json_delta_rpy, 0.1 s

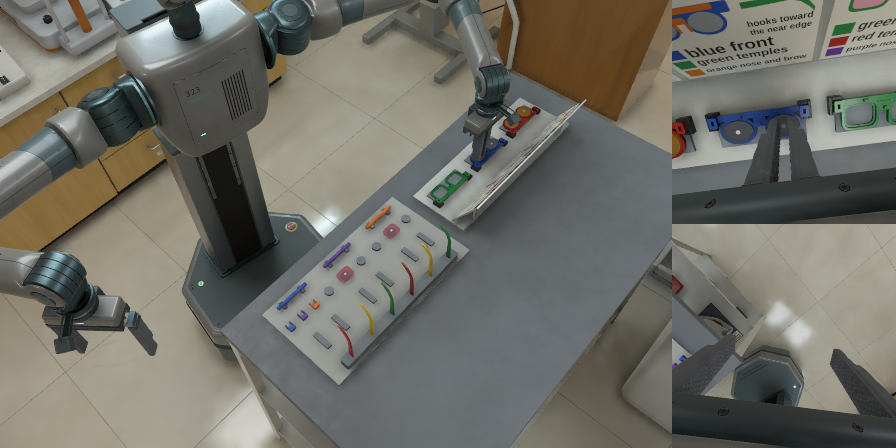R 503 -468 267, 0 0 -100, -64 -77 0, 128. L 454 563 38, 0 0 -100, 17 -99 0, 12. Base. Camera 1180 -358 1316, -50 30 -81, 59 80 -7

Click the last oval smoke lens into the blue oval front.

{"left": {"position": {"x": -0.3, "y": 0.4, "z": 3.7}}}
